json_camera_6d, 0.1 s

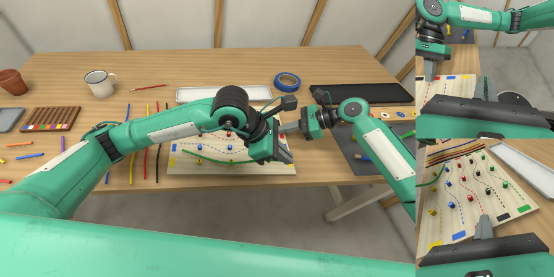R 258 -31 673, -75 22 62, 24 -78 58, 0. L 198 48 479, 73 52 44, -21 79 -58, 5. Camera 548, 0 -60 -80
{"right": {"position": [0.258, -0.031, 0.673], "rotation": [-0.610, -0.586, -0.534, 0.245, -0.780, 0.576], "gripper": 0.000}, "left": {"position": [0.198, 0.048, 0.479], "rotation": [0.649, -0.330, -0.685, -0.209, 0.789, -0.578], "gripper": 0.005}}

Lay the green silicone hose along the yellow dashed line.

{"right": {"position": [0.258, -0.028, 0.677], "rotation": [-0.617, -0.586, -0.525, 0.245, -0.777, 0.580], "gripper": 0.000}, "left": {"position": [0.202, 0.084, 0.497], "rotation": [0.649, -0.325, -0.688, -0.219, 0.787, -0.577], "gripper": 0.000}}
